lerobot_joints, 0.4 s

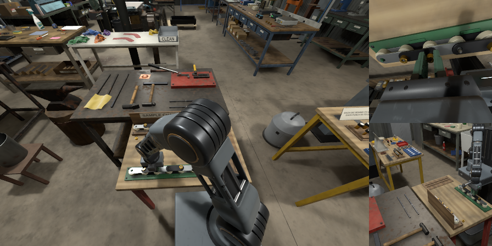R joints -50 27 120 0 33 50, 307 295 74, 0 -1 -100, 1 -100 1, 16. Torso joints 518. Base. Camera 19 163 724, 66 -3 -75, -5 -100 0
{"j1.pos": -50.1, "j2.pos": 26.7, "j3.pos": 120.4, "j4.pos": -0.2, "j5.pos": 33.3, "j6.pos": 49.6, "grip.pos": 17, "t1.pos": 518.4, "forward.pos": 0.0, "left.pos": 0.0, "turn_left.pos": 0.0}

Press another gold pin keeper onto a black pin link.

{"j1.pos": -50.0, "j2.pos": 28.4, "j3.pos": 120.4, "j4.pos": -0.2, "j5.pos": 31.4, "j6.pos": 49.5, "grip.pos": 8, "t1.pos": 518.4, "forward.pos": 0.1, "left.pos": 0.0, "turn_left.pos": 0.0}
